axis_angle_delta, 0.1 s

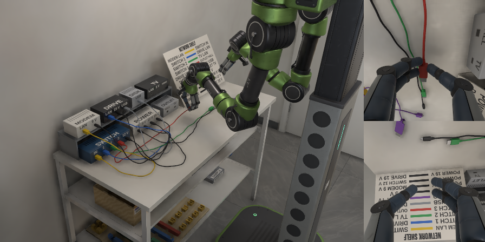R 497 -278 970, 44 0 -90, -1 100 0, 25, tips 0 -21 146, 12 20 146, -12 21 147. L 529 -11 855, -2 -8 -100, 97 -26 0, 8, tips 0 12 144, 12 -11 145, -12 -14 146. Base. Camera -378 1372 1764, 49 -71 -51, -81 -58 3

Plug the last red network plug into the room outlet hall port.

right position: 0.0 0.0 0.0; rotation: -1.00 0.04 0.00 0.1; gripper: 2.5; thumb: 0.0 0.0 0.0; index: 0.0 0.0 0.0; middle: 0.0 0.0 0.0
left position: 0.0 0.0 0.0; rotation: 0.01 0.01 1.00 1.5; gripper: 0.0; thumb: 0.0 -1.6 -0.8; index: 0.0 1.3 -0.5; middle: 0.0 1.3 -0.6
base: 0.0 0.0 0.0
